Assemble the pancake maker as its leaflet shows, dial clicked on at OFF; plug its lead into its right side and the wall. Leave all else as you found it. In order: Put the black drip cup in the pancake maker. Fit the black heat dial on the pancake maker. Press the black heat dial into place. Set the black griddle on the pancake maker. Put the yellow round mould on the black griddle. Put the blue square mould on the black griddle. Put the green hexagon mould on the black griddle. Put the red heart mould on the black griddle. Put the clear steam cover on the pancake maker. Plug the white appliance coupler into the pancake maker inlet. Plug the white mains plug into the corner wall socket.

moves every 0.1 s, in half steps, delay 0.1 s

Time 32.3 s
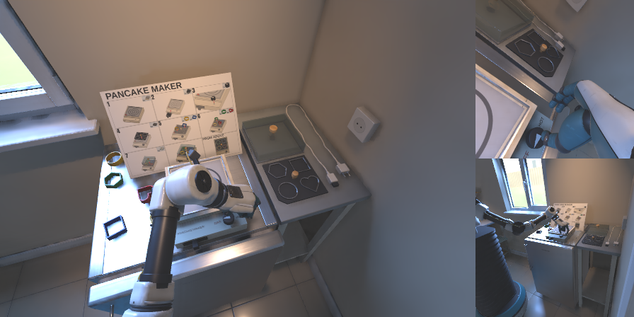C550 R498641322500600499595500532040t515519624i524574625m506575625r490540566l479539559e457610236

R540494491500474500500
R548496490500468500500
R552496491502466500500
R550494495502468500500
R540496495502474500500
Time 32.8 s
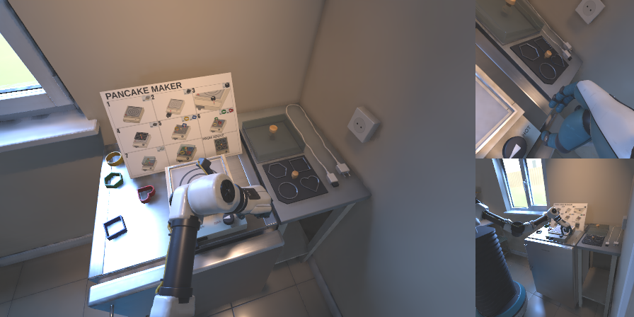C550 R508641320500600499586500552040t515519624i524574625m506575625r490540566l479539559e467607230

R529496495500482500500
R515496497500490500500
hold
hold
hold
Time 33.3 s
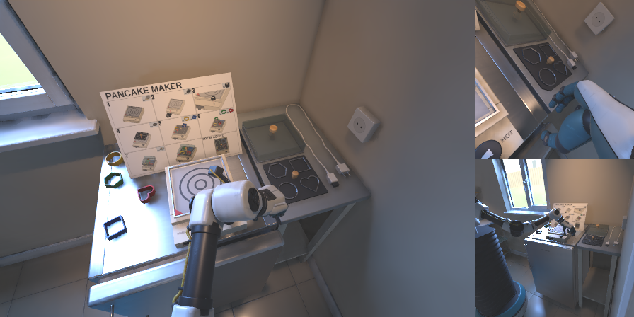C550 R515641320500600499577500563040t515519624i524574625m506575625r490540566l479539559e472604227

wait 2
B500496502
B500489505
B501481508
B501473512
B501466515
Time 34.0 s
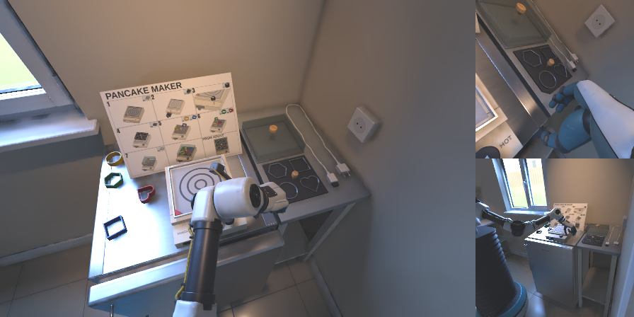C550 R517641323500600499577500564040t515519624i524574625m506575625r490540566l479539559e475604230

B501461517
B502458518
B502456519
B502454520
B501455520
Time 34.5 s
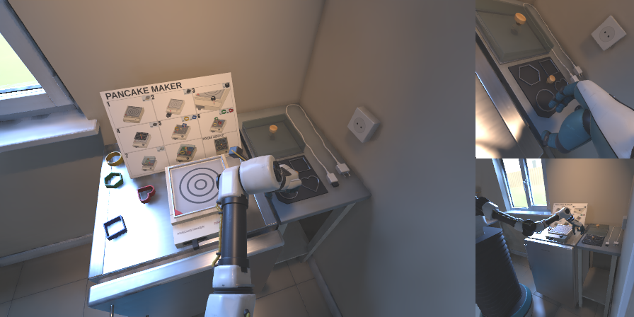C550 R527641339500600499572500569040t515519624i524574625m506575625r490540566l479539559e492604243

B501457519
B502460518
B502465515
B501471513
B500478510
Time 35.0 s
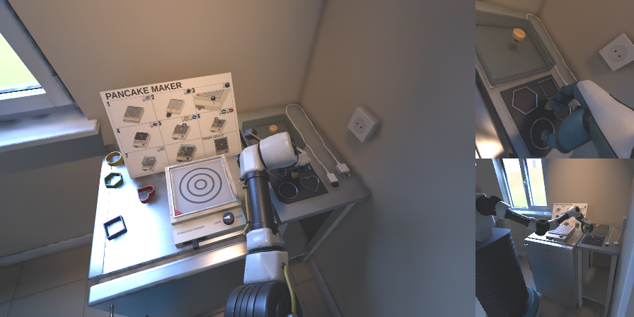C550 R537642358500600499567501574040t515519624i524574625m506575625r490540566l479539559e510604260

B500485506
B500493503
hold
hold
hold
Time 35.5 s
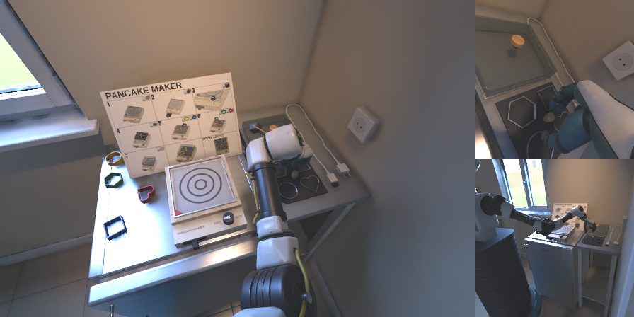C550 R539641361500600499566500575040t515519624i524574625m506575625r490540566l479539559e512604262

hold
hold
hold
hold
hold
